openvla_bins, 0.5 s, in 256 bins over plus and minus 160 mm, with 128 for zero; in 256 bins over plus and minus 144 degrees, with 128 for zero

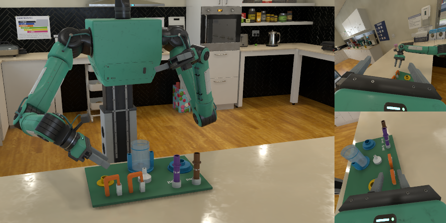R -206 165 1223, 74 56 38, 26 27 -93, 40. L 6 -181 1404, -60 29 -74, -70 26 67, 110. Base. Camera 1515, 0 -96 -28

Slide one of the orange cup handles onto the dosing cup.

135 141 133 128 127 128 93 128 128 128 128 128 128 255 128 128 128
